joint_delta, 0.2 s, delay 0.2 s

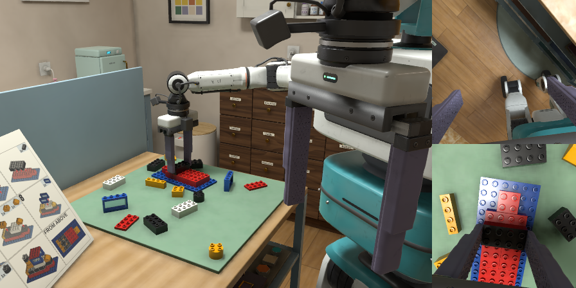R joints 111 114 -113 95 -99 87 47, 234 -640 894, 0 -1 -100, -89 -45 0, 62. L joints 125 43 -92 116 123 -98 75, 338 157 1145, 0 0 -100, 0 -100 0, 128. Torso joints 389. Base. Camera 599 431 1354, -39 -86 -33, -91 42 0

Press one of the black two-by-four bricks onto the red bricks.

R497497491493505489500490 L500495500495501499500500 T499 B500500500
